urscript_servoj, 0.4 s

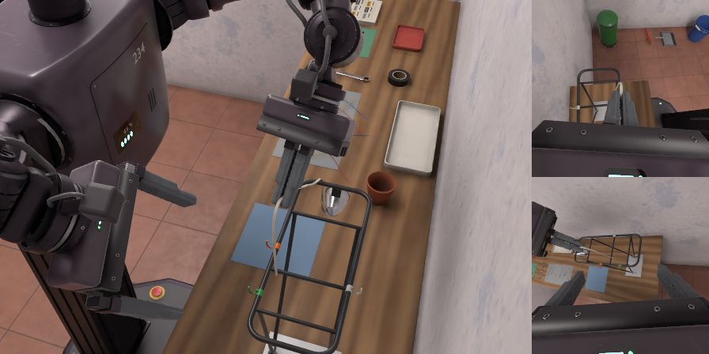R joints 80 115 -24 144 -66 45 -36, 330 -257 492, 54 42 -73, 23 -91 -34, 110. L joints 99 28 -71 107 -69 24 -97, 398 -94 428, -10 -64 -76, -99 15 0, 2. Torso joints 752. Camera 522 -532 948, -22 65 -73, 95 32 0
servoj([1.3984, 2.0074, -0.4224, 2.5084, -1.1452, 0.7888, -0.6232]) # right
rq_move(0) # right
servoj([1.7280, 0.4839, -1.2344, 1.8642, -1.2038, 0.4215, -1.6901]) # left
rq_move(250) # left
set_torso([0.752])

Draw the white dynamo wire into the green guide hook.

servoj([1.3977, 2.0073, -0.4239, 2.5073, -1.1450, 0.7879, -0.6247]) # right
servoj([1.6911, 0.3845, -1.3031, 1.8423, -1.1799, 0.4383, -1.8186]) # left
rq_move(247) # left
